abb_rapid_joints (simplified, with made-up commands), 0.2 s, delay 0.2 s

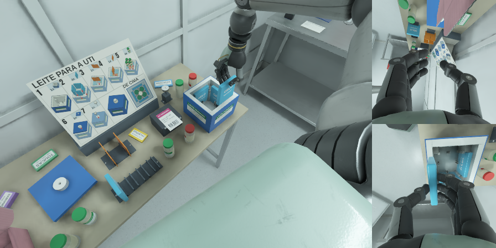R joints 114 65 -124 91 -78 10 101, 505 -481 277, -1 1 -100, 98 21 -1, 11, tips 0 -16 144, 23 13 146, 0 12 146, -23 12 146. L joints 43 103 -43 101 -61 47 -49, 442 459 411, 30 -64 -70, 91 42 0, 24, tips 0 21 145, 23 -20 146, 0 -20 146, -23 -20 146. Torso joints 921. Base. Camera 115 -38 787, 48 -30 -82, -53 -85 0
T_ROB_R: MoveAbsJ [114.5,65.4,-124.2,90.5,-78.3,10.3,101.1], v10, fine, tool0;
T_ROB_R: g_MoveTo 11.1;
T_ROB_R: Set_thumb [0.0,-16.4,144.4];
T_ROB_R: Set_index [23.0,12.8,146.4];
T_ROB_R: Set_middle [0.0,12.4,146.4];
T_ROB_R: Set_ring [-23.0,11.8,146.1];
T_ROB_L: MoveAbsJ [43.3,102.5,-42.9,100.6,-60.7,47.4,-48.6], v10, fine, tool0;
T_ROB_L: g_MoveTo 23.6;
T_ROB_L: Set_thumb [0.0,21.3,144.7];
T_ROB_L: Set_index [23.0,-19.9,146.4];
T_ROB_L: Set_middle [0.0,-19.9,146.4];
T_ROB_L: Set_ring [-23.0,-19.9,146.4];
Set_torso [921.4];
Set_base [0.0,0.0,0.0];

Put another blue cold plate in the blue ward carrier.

T_ROB_R: MoveAbsJ [113.5,65.2,-124.4,90.1,-77.7,9.7,101.0], v20, fine, tool0;
T_ROB_R: g_MoveTo 0.0;
T_ROB_R: Set_thumb [0.0,7.2,132.6];
T_ROB_R: Set_index [23.0,-1.0,140.8];
T_ROB_R: Set_middle [0.0,-1.1,140.6];
T_ROB_R: Set_ring [-23.0,-1.8,140.1];
T_ROB_L: MoveAbsJ [43.4,102.6,-43.1,100.7,-60.6,47.4,-48.5], v10, fine, tool0;
T_ROB_L: g_MoveTo 24.1;
T_ROB_L: Set_thumb [0.0,21.8,144.8];
T_ROB_L: Set_index [23.0,-20.3,146.5];
T_ROB_L: Set_middle [0.0,-20.3,146.5];
T_ROB_L: Set_ring [-23.0,-20.3,146.5];
